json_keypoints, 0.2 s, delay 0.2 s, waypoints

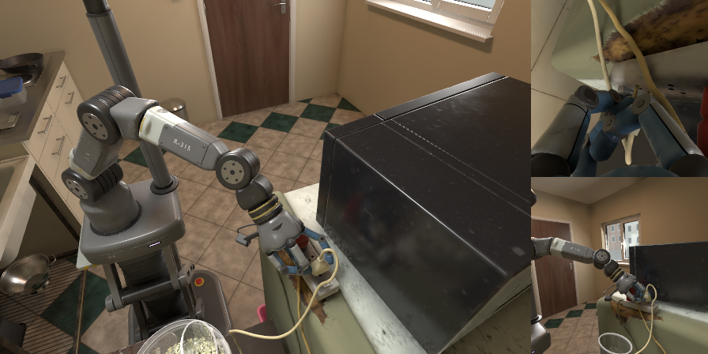R 474 391 44, 64 30 -71, -19 95 23, 27, tips 0 6 112, -18 0 76, 0 47 125, 11 0 96. Camera 723 244 537, -71 23 -67, 35 94 -5
{"arm": {"points": [397.0, 354.5, 128.5, 478.4, 368.3, 38.3, 469.3, 413.1, 49.1], "thumb": [0.0, 6.3, 112.5], "index": [-17.9, 0.0, 75.8], "middle": [0.0, 46.7, 124.6], "ring": [10.5, 0.0, 95.5]}}

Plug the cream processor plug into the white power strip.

{"arm": {"points": [396.8, 355.2, 116.6, 477.0, 375.0, 28.0, 470.9, 406.2, 35.5], "thumb": [0.0, 17.2, 100.6], "index": [-17.2, 0.0, 79.5], "middle": [0.0, 28.8, 122.4], "ring": [17.5, 0.0, 81.7]}}
